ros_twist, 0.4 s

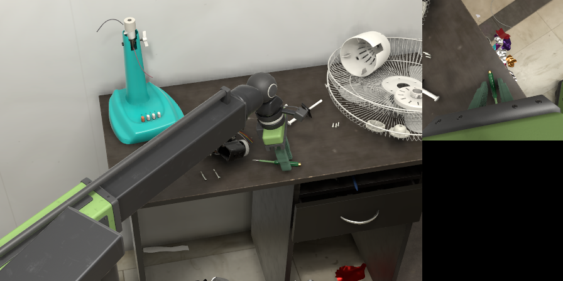R -149 -923 17, -24 -15 -96, -42 91 -4, 28. Camera -718 263 1314, 41 -60 -68, -83 -55 -1

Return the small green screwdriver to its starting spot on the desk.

twist: {linear: {x: 0.000, y: 0.000, z: 0.064}, angular: {x: 0.00, y: 0.01, z: 0.00}}
gripper: {position: 0.028}
